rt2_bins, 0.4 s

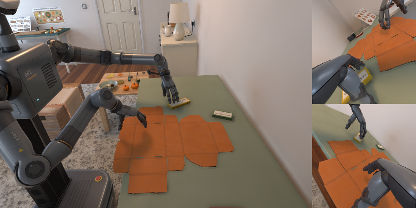R 480 9 832, 0 0 -100, 92 39 0, 96, tips 17 -13 122, 29 103 124, 6 107 125, -18 107 121. L 660 282 821, 6 -12 -99, -39 91 -14, 96, tips 17 13 122, 29 -106 124, 6 -107 125, -18 -107 121. Base. Camera 675 -713 1406, -8 84 -53, 100 5 -6

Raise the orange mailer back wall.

0 128 128 128 128 128 128 0 128 128 128 128 128 128 128 128 128 128 128 128 128 128 128 128 128 128 9 160 105 129 130 115 121 128 119 126 128 125 126 128 128 128
